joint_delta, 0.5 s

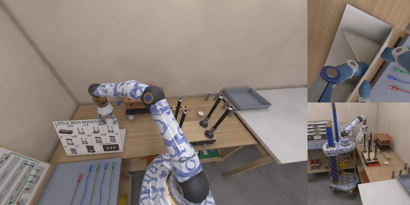R joints -18 53 50 70 142 -75 73, 461 399 1019, -2 0 -100, -99 12 2, 42, tips 0 7 140, 32 23 146, -30 28 146. Torso joints 584. Base. Head -6 46. Camera 21 143 1610, 69 -7 -72, -10 -100 0

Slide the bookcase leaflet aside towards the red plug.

R412560480377479464509503t500515486i499493499m499487500 B500500500
